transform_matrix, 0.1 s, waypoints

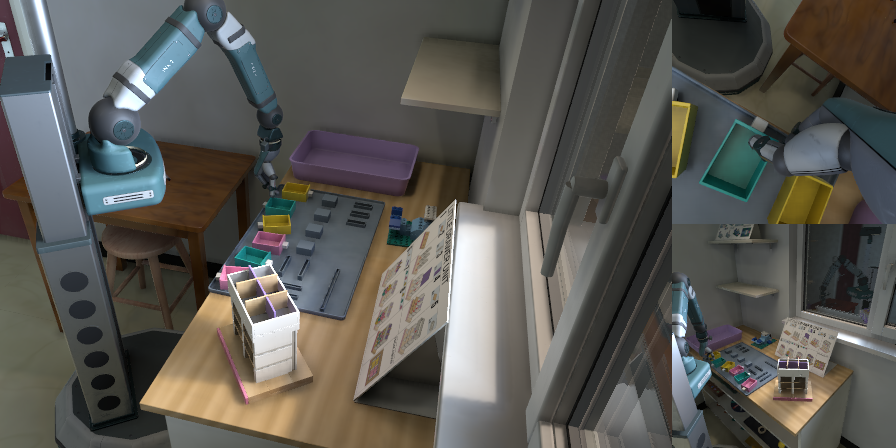R 488 91 58, 40 -45 -80, -54 59 -60, 0, tips 50 50 116, 19 55 123, 6 41 64. Base. Camera 49 -1319 948, 34 75 -56, 92 -38 5
matrix: -0.742 -0.535 0.404 0.488 -0.671 0.592 -0.447 0.091 0.000 -0.602 -0.798 0.058; gripper: 0.000; thumb: 0.050 0.050 0.116; index: 0.019 0.055 0.123; middle: 0.006 0.041 0.064
base: 0.000 0.000 0.000

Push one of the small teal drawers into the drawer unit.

matrix: -0.726 -0.549 0.415 0.490 -0.688 0.580 -0.437 0.097 -0.001 -0.602 -0.798 0.056; thumb: 0.050 0.049 0.116; middle: 0.005 0.041 0.065
